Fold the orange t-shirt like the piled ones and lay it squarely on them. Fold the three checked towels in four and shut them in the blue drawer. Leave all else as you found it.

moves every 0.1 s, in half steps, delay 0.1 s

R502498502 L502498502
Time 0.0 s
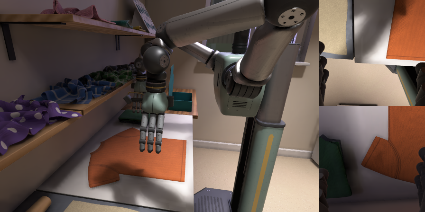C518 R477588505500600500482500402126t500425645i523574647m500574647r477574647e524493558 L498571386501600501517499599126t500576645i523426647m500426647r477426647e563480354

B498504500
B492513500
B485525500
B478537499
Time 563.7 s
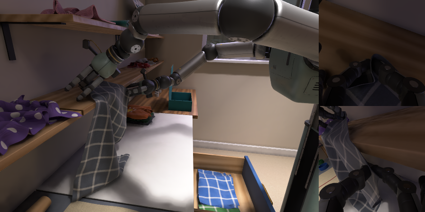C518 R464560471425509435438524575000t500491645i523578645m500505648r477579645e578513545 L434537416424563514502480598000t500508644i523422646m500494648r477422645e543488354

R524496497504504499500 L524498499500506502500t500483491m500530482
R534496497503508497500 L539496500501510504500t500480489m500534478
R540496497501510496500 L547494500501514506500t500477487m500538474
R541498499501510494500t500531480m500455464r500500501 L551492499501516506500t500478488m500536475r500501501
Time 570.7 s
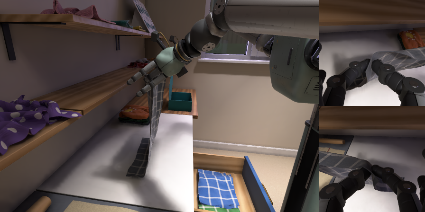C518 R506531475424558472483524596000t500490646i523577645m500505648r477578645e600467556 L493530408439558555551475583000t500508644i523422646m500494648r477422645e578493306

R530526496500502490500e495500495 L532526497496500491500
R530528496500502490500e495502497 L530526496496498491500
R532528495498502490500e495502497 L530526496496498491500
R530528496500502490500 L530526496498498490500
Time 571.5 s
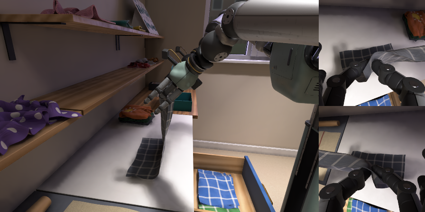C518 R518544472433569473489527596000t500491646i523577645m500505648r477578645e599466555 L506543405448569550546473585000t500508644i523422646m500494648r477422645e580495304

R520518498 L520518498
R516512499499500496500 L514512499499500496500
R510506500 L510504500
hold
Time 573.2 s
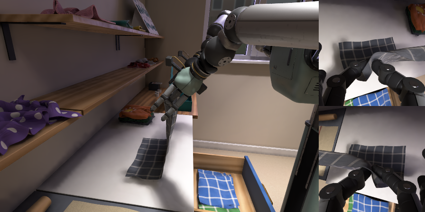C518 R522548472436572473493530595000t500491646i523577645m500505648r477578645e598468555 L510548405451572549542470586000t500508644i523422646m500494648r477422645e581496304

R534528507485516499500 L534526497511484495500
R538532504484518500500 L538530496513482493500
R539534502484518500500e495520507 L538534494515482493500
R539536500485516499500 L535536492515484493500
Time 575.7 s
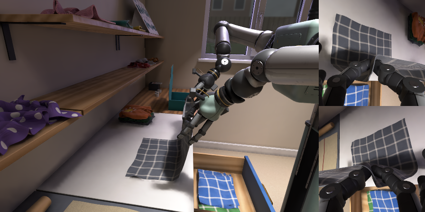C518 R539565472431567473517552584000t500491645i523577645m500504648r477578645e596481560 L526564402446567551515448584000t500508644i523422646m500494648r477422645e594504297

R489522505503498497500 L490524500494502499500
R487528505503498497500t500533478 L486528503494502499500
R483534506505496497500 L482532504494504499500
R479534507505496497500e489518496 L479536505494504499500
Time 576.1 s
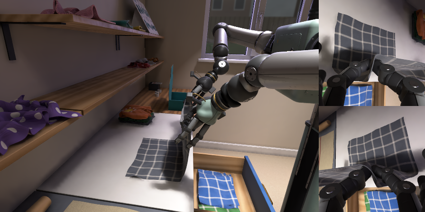C518 R537570472432568473517550585000t500492645i523577645m500504648r477578645e595484559 L524569403447569550516450585000t500508644i523422646m500494648r477422645e591505298

R475534508503496497500e491520498 L476536503496504499500
R473534508503494497500e491520498 L474534504496504499500e465498518
R473534508 L471532506496506499500
R471530508504494499500 L469530507496506501500
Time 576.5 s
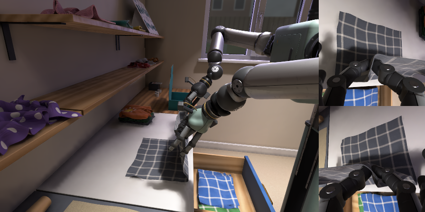C518 R531578473435571473515547587000t500492645i523577645m500504648r477578645e592488558 L519578404449571549518453586000t500508644i523422646m500494648r477422645e585506301

R469530509504494499500e494532501 L471532506496504499500
R469530507502496498500e494538501 L468530505496504499500
R469530509502496498500e491534498 L468532505496504499500t500471482m500545463r500501501
R469530507501496496500 L469532507496504499500t500471481m500546462
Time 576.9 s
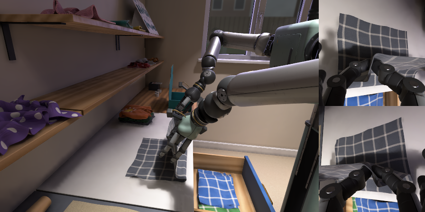C518 R525586474437572472513545588000t500492645i523577645m500504648r477578645e591495558 L512585405452573549521455587000t500508644i523422646m500494648r477422645e578506305

R469528507501498496500 L471530506497502497500t500469480m500547460
R469528507501500496500 L473530506497500495500
R469530507501500494500t500531480i500500501m500455463r500499500 L471530506497500495500t500474484i500501500m500542467r500501500
R471530508501500494500t500532479m500454461 L471528506497500495500t500479489i500503501m500536476r500504502
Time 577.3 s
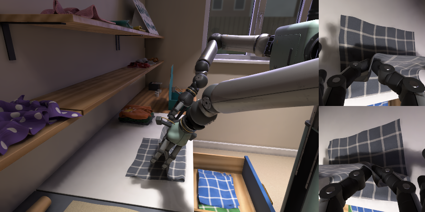C518 R518593475440575472513544589000t500492645i523577645m500504648r477578645e588499556 L505592406455575548521456587000t500508644i523422646m500494648r477423645e571508310

R471528508501500494500t500533478m500453459 L471528506497500495500t500484493m500528484
R471528506499500494500t500529482i500498501m500458467r500499500 L471528506497500495500t500485493m500527484r500501500
R469528507499500494500t500523487m500464475 L469528507497498495500i500500499r500498499
R469530509501500494500t500524487i500499500m500463474 L469530507t500481490i500498499m500532480
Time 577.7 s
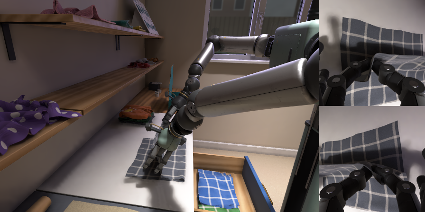C518 R511600477444578472515543589000t500493644i523577646m500504647r477576645e584502553 L498599408458578547519457588000t500508644i523425646m500494648r477426647e565510316

R469528509501500496500t500527484m500459469r500501500 L471530506499500496500t500483492i500498499m500530482
R471528506501500496500t500529481i500501499m500456464 L471528506499500496500t500480489m500534478r500498499
R469526507t500532479m500453459r500501500 L471526506497500497500t500477487i500499500m500538473
R471526506500500498500t500532478 L470526504t500480489m500534478r500499500
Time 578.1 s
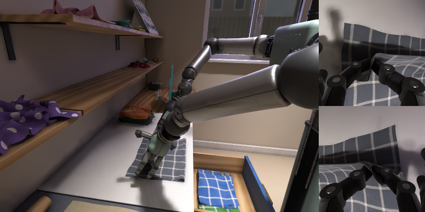C518 R503607478447580472516542589000t500493645i523576646m500504648r477577645e581506548 L490606409461580546517457589000t500508644i523424645m500494648r477424646e559512322

R473526506 L470524504t500485493i500501500m500527484r500501500
R475522506 L474522504500500500500t500483492i500501500m500529482r500501500
R481516506 L482516504t500480490m500534478
R487510505500500500500t500530481m500456463 L486510503500500500500t500485493m500527484e486502521
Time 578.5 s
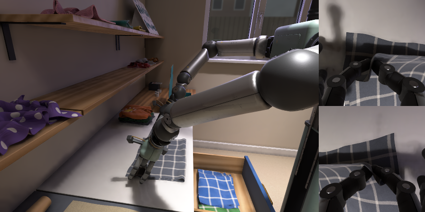C518 R497613479448581472517542589000t500493644i523577645m500504648r477577645e578510544 L484612410462581546517458589000t500508644i523424646m500494648r477424646e555515328

Rt500530480m500455462 Lr500499500
R500500502m500455463 Li500499500
Rt500525485i500497501m500461471r500497501
Rt500520490i500495502m500469480r500495502 L502498500
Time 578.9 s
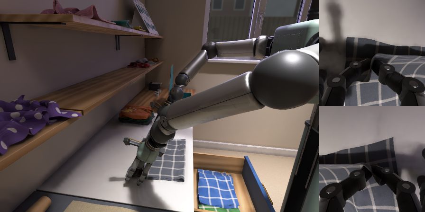C518 R495614480448581472517542589000t500493645i523577645m500504648r477577645e577511543 L482613410463581546517458589000t500508644i523423645m500494648r477423645e554515330

Rt500516492i500497501m500474484r500497501
Ri500501500r500501500
Rm500473484
R500498502500500498500i500503499r500503499 L500498500
R497502503 L497502503500502498500
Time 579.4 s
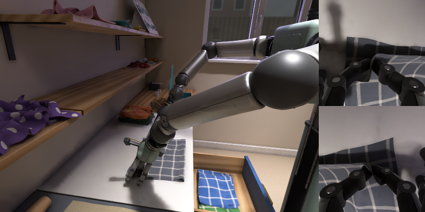C518 R495614480448581472517542589000t500492645i523575646m500505648r477576646e577511543 L482613410463581546517458589000t500508644i523423645m500494648r477423645e554515330

R493506504497498497500 L493506504499502494500
R489510505496496493500 L489510505500504492500t500483492m500530482
R481512506496496493500 L485516505500504492500t500480489m500534478
R479516507498496490500t500518491m500471482 L482522504500506490500t500477487m500538473
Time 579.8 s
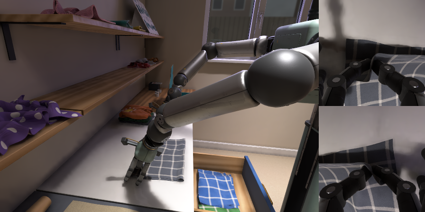C518 R493615480451582470517543589000t500492645i523577645m500505648r477577646e576512541 L480614411466582545517458589000t500508644i523423645m500494648r477422645e552515333

R479524507495494489500t500521489i500501500m500466478 L482528504501506487500t500474485m500541469r500501500
R475530506493492487500t500524486m500463473 L481534506503508487500t500472482m500545464
R477536507493492487500t500527484m500459469 L483540506505510485500t500469479m500547459
R479540505491490488500t500529481m500456464 L484544503507510484500
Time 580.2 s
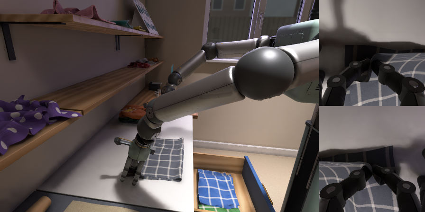C518 R489616481460586467518542589000t500493645i523578645m500504648r477578645e572513534 L476614412475586544516459590000t500508644i523423645m500494648r477421644e547515342

R482542504490490490500t500532478m500453458 L486546503507508486500r500502502
R486544503488492492500m500453459 L490548502510508488500t500470480r500501501
R490542502 L492546502
L494544501516506499500r500503502
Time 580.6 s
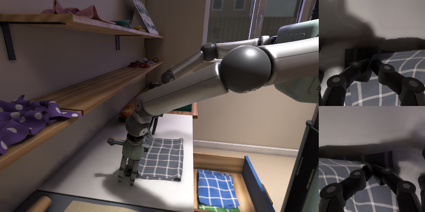C518 R485617482472589465519541589000t500493644i523578645m500504648r477578645e568514525 L474615413486590541515461591000t500507644i523423645m500494648r477420643e543515353

R494540499 Lr500502502
R494540501487496507500
Lr500503502
hold
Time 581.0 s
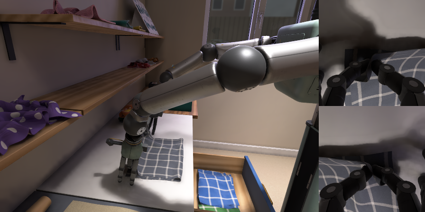C518 R485617482473590466520540590000t500493644i523578645m500504648r477578645e567515523 L474616413488591540514461591000t500507644i523423645m500494648r477420644e542515355

hold
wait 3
R498520498497494505500 L500524500507506505500
R502504498507494503500 L502506500497508507500
R503494497513496503500 L505496503493506508500
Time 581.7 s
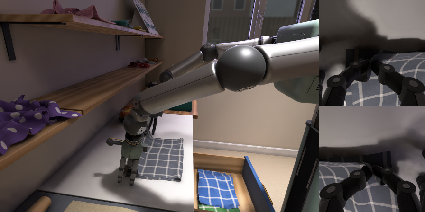C518 R485618482474591468520537591000t500493644i523578645m500504648r477576646e567514522 L474616413487592537514464592000t500507644i523423645m500494648r477422645e542515355

R512486497516496500500 L513488501489504506500
R516488497518498498500t500527483i500498500m500458467r500499500 L518490500483504506500t500474484i500501500m500542467r500502501
R512500497520498498500t500522488i500497501m500465476r500496501e483506450 L515500501480502504500t500479489i500504502m500536476r500505502
R507514496523498493500t500517492i500496501m500472484e481520432 L507510503478502501500t500485493m500528484
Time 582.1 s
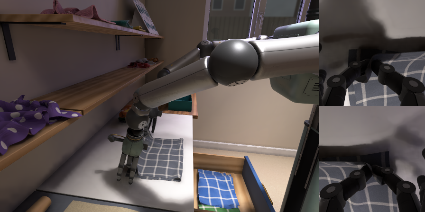C518 R485617481476595480518525595000t500493645i523577646m500504648r477577646e565509519 L474616412485595527518476595000t500507644i523423645m500494648r477423645e541510356

R502520498525500491500t500516492i500499500m500473484r500499500e482528420 L501516504475502499500i500501500m500527484r500501500
R502522498524500489500i500501500r500502500e486542409 L501522504473502500500i500499499r500498499
R502514498522500489500i500503499r500503499e493546401 L501514504475500499500i500498499r500497499
R505510497515500493500e500534424 L505508503484500500500i500497499
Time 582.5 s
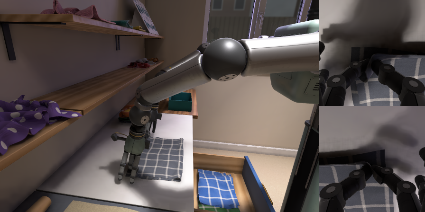C518 R486620481483598496519507598000t500492645i523575646m500504648r477575646e563514504 L475619413486598510519493598000t500508644i523426646m500494648r477426646e539510368

Re502518465 L506502501r500498499
hold
Ri500501500r500501500
hold
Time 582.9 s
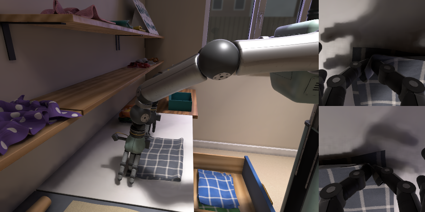C518 R486621481486599503519500598000t500492645i523577645m500504648r477577645e562517496 L475620413486599503519500598000t500508644i523423645m500494648r477423645e539511373

hold
R507500503 L502500500
hold
R507500503
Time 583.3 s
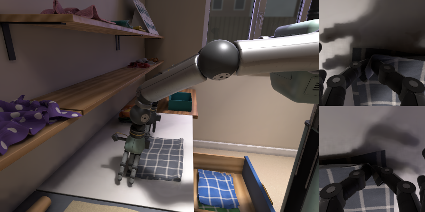C518 R486622481486599503519500598000t500492645i523578645m500504648r477578645e562517496 L475621413486599503519500598000t500508644i523423645m500494648r477423645e539511373

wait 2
R505498505m500474485 L502498498t500485493m500527484
R504498507t500508495i500506497m500485490r500507497 L499498496t500494496i500493497m500516490r500493497
R502498510t500491499i500517490m500507497r500517490 L499498494t500509500i500484491m500495497r500483491
R502498510t500480500i500517490m500522499r500518489 L499498494t500520501i500477485m500480499r500481489
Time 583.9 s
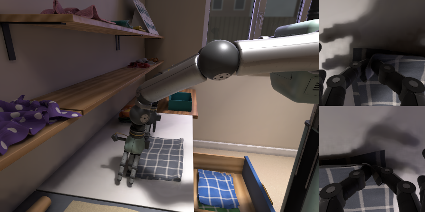C518 R486622481486599503519500598000t500492645i523579645m500504648r477579645e562517497 L475621413486599503519500598000t500508644i523421645m500494648r477421644e539511373

R502498508t500479500i500513491m500523499r500514491 L499498494t500522501i500483488m500478499r500485490
R503498505t500484500i500511491m500518501r500511491 L500496498i500489492m500482500r500490492
R503498505t500492500i500508493m500508500 L499496496t500508500m500492500
R503496505t500497500 L497496497t500502500m500498500
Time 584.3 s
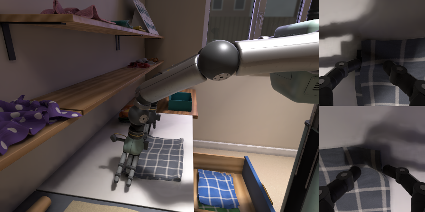C518 R485622483486599503519500598036t500473645i523597634m500526646r477598633e562517496 L474621411486599503519500598036t500527645i523399631m500474646r477401632e539511373

R503496505 L497498497r500497497
R504496507 L500498498
R502498508 L499498496r500497497
R502498508 L499496496
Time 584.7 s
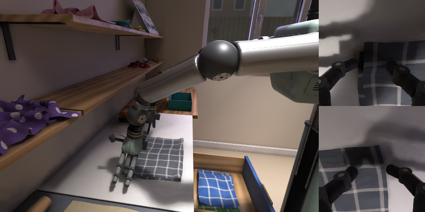C518 R485621484486599503519500598041t500470645i523602629m500528646r477598633e562517497 L473620410486599503519500598040t500530645i523399630m500472646r477400631e539511374

R503496505 L499496496
R504496507 L499496496
hold
hold
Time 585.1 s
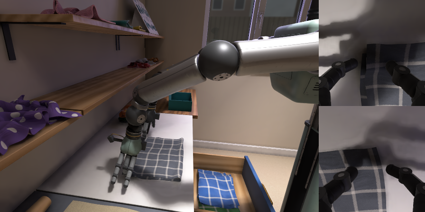C518 R484621485486599503518500598041t500470645i523602629m500528646r477598633e562517497 L472620409486599503519500598040t500530645i523399630m500472646r477400632e539511374

L504498499
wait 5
R506496501
L504496501
hold
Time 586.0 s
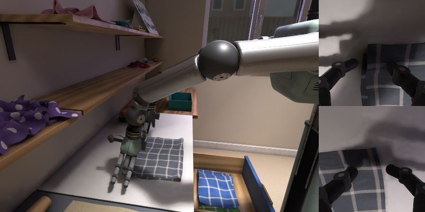C518 R484621485486599503518500598041t500470645i523602629m500528646r477598633e562517497 L472620409486599503519500598040t500530645i523399630m500472646r477400632e539511373

hold
L502498500
R506494501 L502496500
R509482502500504502500 L504482501
R511468506501508504500 L505466503
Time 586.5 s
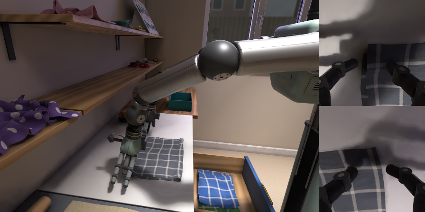C518 R484621485486599503519500598041t500470645i523602629m500528646r477598633e562517497 L472620409486599503519500598040t500530645i523399630m500472646r477400632e539511373

R516456509501512504500 L503456503498500502500
R520452506499518504500 L503454505499500504500
R521458504495526505500 L506464507
R523468503493532506500 L506474507
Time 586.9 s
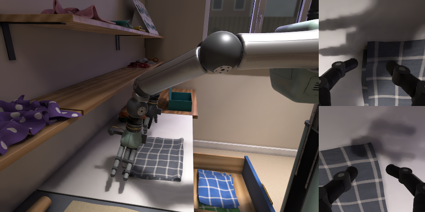C518 R487613486483599505528500596041t500470645i523602629m500528646r477598633e562509507 L472612410485599502519501598040t500530645i523399630m500472646r477400632e539506371

R523478503493534506500 L505482505
R523480503493536506500 L506484507
R523482503493534504500 L508488507500498502500
R523484503491536504500 L508488507
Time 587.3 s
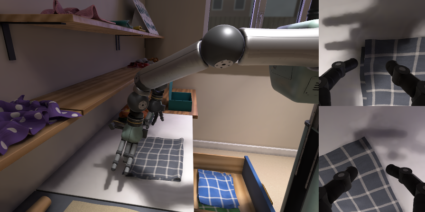C518 R491608487480598504551507586041t500470645i523602629m500528646r477598633e564505517 L473608411485599503519500598040t500530645i523399630m500472646r477400632e539503370

R523486501491536506500 L507490505
R524488499493534506500 L506490507
R524490499493534504500 L506492507
R524492499493536504500 L508492508
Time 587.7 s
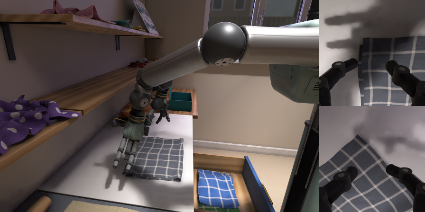C518 R496605487477597504571514569041t500470645i523602629m500528646r477598633e567505524 L474606413484599503518501598040t500530645i523399630m500472646r477400632e539501369

R522492497493536506500 L508494508500502502500
R522492497493534506500 L506494509
R524494497491534504500 L506494507
R524494497489536505500 L506494509
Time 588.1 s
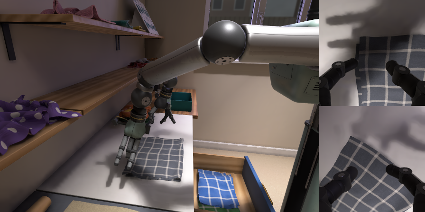C518 R500603486475597505586520546041t500470645i523602629m500528646r477598633e569506529 L475605414483598503519500598040t500530645i523399630m500472646r477400632e539501369

R521494495491534504500 L506496511
R519492494491534506500 L506496511
R521494491489534506500 L506496511
R523494491489534505500 L506496511
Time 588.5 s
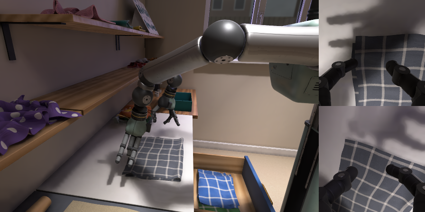C518 R504602485472596505594526521041t500470645i523602629m500528646r477598633e571508533 L475604417483598503519500598040t500530645i523399630m500472646r477400632e539500370

R523494491489534505500 L507496513
R520494487491534504500 L507496513
R520496489491536504500 L507496513
R520496487489534506500 L507498513
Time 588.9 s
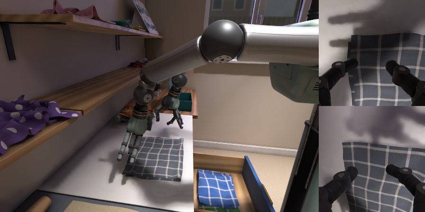C518 R509601483470595505595530493041t500470645i523602629m500528646r477598633e572511535 L476604419483598503519501598040t500530645i523399630m500472646r477400632e539500372

R522498487489534506500 L507498515
R520496487491536504500 L507496515
R517496486491534504500e494494491 L507496513
R519498486489534505500e494486489 L505498513
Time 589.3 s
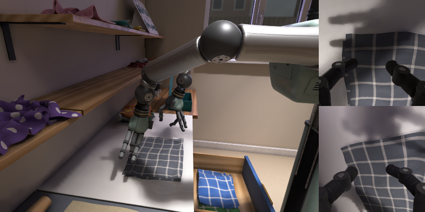C518 R512601481467594506588533466041t500470645i523602629m500528646r477598633e573513536 L477603422483598503519501598040t500530645i523399630m500472646r477400632e538500374

R519498486489536505500e495490495 L507498513
R519498486487534505500e496494493 L507498513
R519500486487534505500e496492491 L505498513
R519500486487534505500e496496491 L505498511
